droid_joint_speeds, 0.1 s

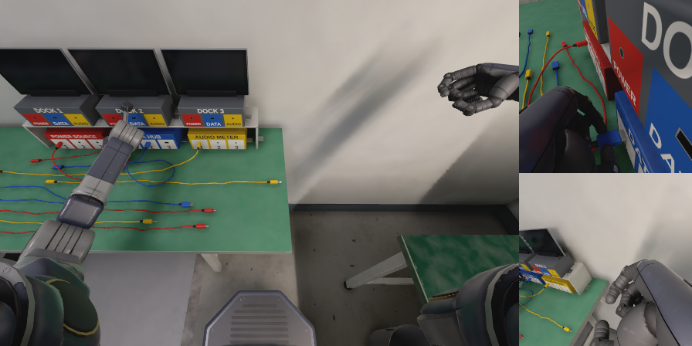R joints 78 88 -71 61 140 -87 -3, 480 -384 1143, -16 81 -56, 98 20 0, 11, tips 17 29 107, 18 66 108, 6 43 74, -10 40 66, -22 39 60. L joints 47 53 -63 59 2 -69 112, 639 485 831, 49 3 -87, 3 -100 -2, 5, tips 17 -32 106, 18 -60 108, 7 -45 63, -11 -43 56, -22 -42 51. Torso joints 559. Base. Head 0 54. Camera 106 -1 1411, 59 0 -81, 0 -100 0

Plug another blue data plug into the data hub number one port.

[0.00, 0.00, 0.00, 0.00, 0.00, 0.00, 0.00, 0.88, 0.000, 0.000, 0.000, 0.000, 0.000, 0.000, 0.000, 0.000, 0.000, 0.000, 0.000, 0.000, 0.000, 0.000, 0.000, -0.06, 0.02, 0.02, -0.06, -0.01, -0.02, 0.05, 1.00, 0.005, -0.025, -0.020, 0.005, 0.020, -0.015, 0.000, 0.000, 0.000, 0.000, 0.000, 0.000, 0.000, 0.000, 0.000, 0.000, 0.000, 0.000, 0.00, 0.00, 0.00]
